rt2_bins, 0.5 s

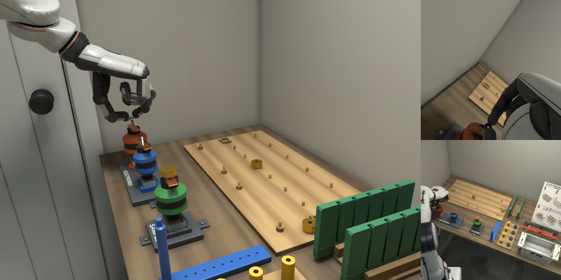R 566 54 980, 10 -3 -99, 94 -31 10, 0, tips 24 50 155, 26 79 157, 9 64 91, -14 60 82, -31 59 74. Camera 155 -610 1228, 65 66 -38, 69 -72 -5

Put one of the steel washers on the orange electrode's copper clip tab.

0 128 128 125 128 128 128 255 128 128 128 128 128 128 128 128 128 128 128 128 128 128 128
